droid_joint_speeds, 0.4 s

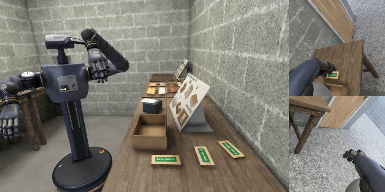R joints 69 72 -65 134 55 -81 63, 461 -262 108, 2 0 -100, 100 -3 2, 96, tips 16 -37 107, 21 130 107, 4 131 108, -13 131 104, -31 124 85. L joints 102 22 -61 78 63 -102 47, 621 106 345, 0 0 -100, -100 0 0, 96, tips 15 12 123, 21 -106 124, 4 -106 125, -13 -107 122, -28 -104 102. Torso joints 609. Base. Camera 1346 -42 475, -84 46 -31, 49 87 -4

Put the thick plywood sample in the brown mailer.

[0.00, 0.00, 0.00, 0.00, 0.00, 0.00, 0.00, 0.00, 0.000, 0.000, 0.000, 0.000, 0.000, 0.000, 0.000, 0.000, 0.000, 0.000, 0.000, 0.000, 0.000, 0.000, 0.000, 0.00, 0.00, 0.00, -0.01, 0.00, 0.00, 0.00, 0.00, 0.000, 0.000, 0.000, 0.000, 0.000, 0.000, 0.000, 0.000, 0.000, 0.000, 0.000, 0.000, 0.000, 0.000, 0.000, 0.000, 0.232, 0.000, 0.000]
